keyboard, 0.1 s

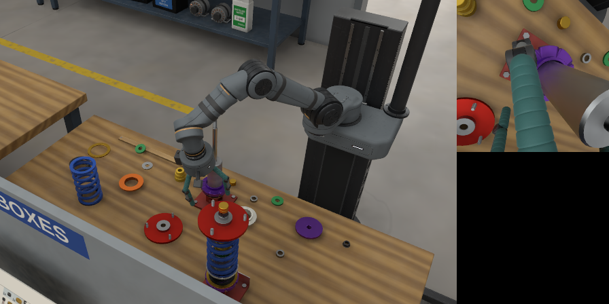R -42 1082 1072, 17 97 16, 70 -24 67, 121. Base. Camera 1159, 2 65 76, 100 -2 0

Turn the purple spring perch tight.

> d5 s2 q11
